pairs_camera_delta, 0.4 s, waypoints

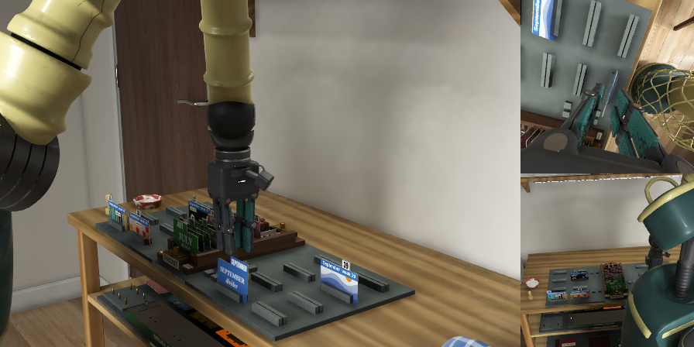R -46 123 1314, 2 97 24, -82 15 -55, 24. Camera 541, -2 -97 -24

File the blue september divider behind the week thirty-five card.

position x=-7 y=+10 z=-2 rotation rx=-0.4 ry=+0.0 rz=-0.4
